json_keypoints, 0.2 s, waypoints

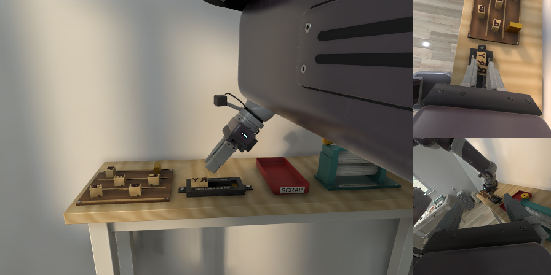R 289 -181 1045, 45 89 -7, 83 -45 -33, 94. L 465 175 870, 5 63 -77, 99 -11 -3, 25. Base. Camera -119 276 1119, 95 -14 -29, -15 -99 -1
{"right": {"points": [234.7, -288.1, 1053.3, 241.4, -155.8, 1063.8, 336.1, -206.8, 1026.1]}, "left": {"points": [459.2, 98.9, 962.5, 486.8, 172.6, 869.2, 442.4, 177.5, 870.7]}, "base": [0.0, 0.0, 0.000]}

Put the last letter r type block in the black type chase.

{"right": {"points": [234.7, -287.8, 1053.4, 241.3, -155.5, 1063.8, 336.1, -206.4, 1026.2]}, "left": {"points": [458.1, 93.2, 949.6, 472.5, 170.5, 858.4, 452.6, 172.0, 858.7]}}
